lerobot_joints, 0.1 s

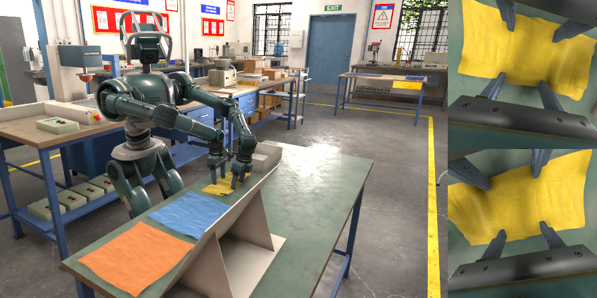R joints 88 7 -116 90 -98 64 -97, 424 19 14, 8 0 -100, 6 -100 0, 70. L joints 77 2 -100 48 96 -82 -131, 520 23 15, -20 0 -98, -5 100 1, 70. Torso joints 400. Base. Camera 1122 -1070 621, -50 80 -33, 85 53 1
{"right_j1.pos": 87.6, "right_j2.pos": 6.8, "right_j3.pos": -115.6, "right_j4.pos": 89.9, "right_j5.pos": -97.9, "right_j6.pos": 63.6, "right_j7.pos": -96.7, "right_grip.pos": 64, "left_j1.pos": 77.5, "left_j2.pos": 2.2, "left_j3.pos": -100.4, "left_j4.pos": 48.1, "left_j5.pos": 96.3, "left_j6.pos": -81.5, "left_j7.pos": -131.4, "left_grip.pos": 63, "t1.pos": 399.9, "forward.pos": 0.0, "left.pos": 0.0, "turn_left.pos": 0.0}

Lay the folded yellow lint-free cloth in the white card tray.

{"right_j1.pos": 87.2, "right_j2.pos": 6.7, "right_j3.pos": -115.8, "right_j4.pos": 89.5, "right_j5.pos": -98.1, "right_j6.pos": 63.4, "right_j7.pos": -96.9, "right_grip.pos": 64, "left_j1.pos": 77.2, "left_j2.pos": 1.9, "left_j3.pos": -100.4, "left_j4.pos": 47.4, "left_j5.pos": 96.2, "left_j6.pos": -81.4, "left_j7.pos": -131.8, "left_grip.pos": 64, "t1.pos": 399.5, "forward.pos": 0.0, "left.pos": 0.2, "turn_left.pos": 0.0}
